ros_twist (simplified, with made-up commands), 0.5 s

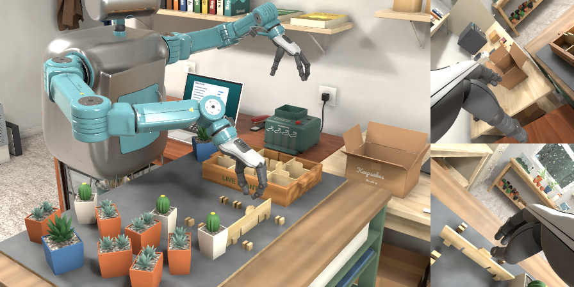R 639 -190 119, 9 -1 -100, 99 -11 9, 15, tips 15 32 124, 21 61 126, 4 62 125. L 468 400 264, 0 0 -100, -100 0 0, 96, tips 15 12 123, 21 -106 124, 4 -106 125. Base. Camera 1147 -1203 695, -48 79 -37, 85 52 1

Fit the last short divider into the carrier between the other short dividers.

right_twist: {linear: {x: 0.000, y: -0.001, z: -0.068}, angular: {x: 0.00, y: 0.02, z: 0.00}}
right_gripper: {position: 0.015}
right_thumb: {thumb_x: 0.000, thumb_y: 0.000, thumb_z: 0.000}
right_index: {index_x: 0.000, index_y: 0.000, index_z: 0.000}
right_middle: {middle_x: 0.000, middle_y: 0.000, middle_z: 0.000}
left_twist: {linear: {x: 0.000, y: 0.000, z: 0.000}, angular: {x: 0.00, y: 0.00, z: 0.00}}
left_gripper: {position: 0.096}
left_thumb: {thumb_x: 0.000, thumb_y: 0.000, thumb_z: 0.000}
left_index: {index_x: 0.000, index_y: 0.000, index_z: 0.000}
left_middle: {middle_x: 0.000, middle_y: 0.000, middle_z: 0.000}
cmd_vel: {linear: {x: 0.000, y: 0.000}, angular: {z: 0.000}}
